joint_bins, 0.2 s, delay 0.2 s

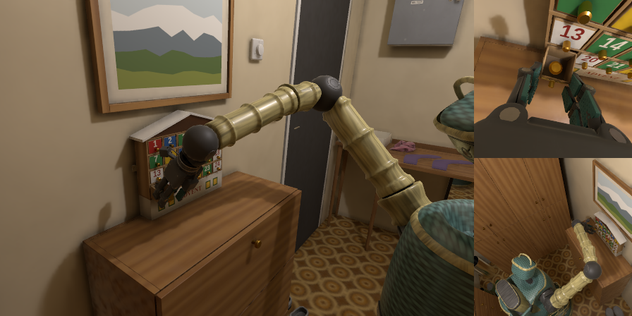R joints 139 19 58 100 -84 -74 94, 792 -19 97, 56 -23 -80, -38 -92 0, 49. Torso joints 388. Camera 367 634 468, 30 -90 -32, -94 -33 3

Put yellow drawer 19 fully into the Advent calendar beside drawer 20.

126 130 130 124 133 128 118 85 128
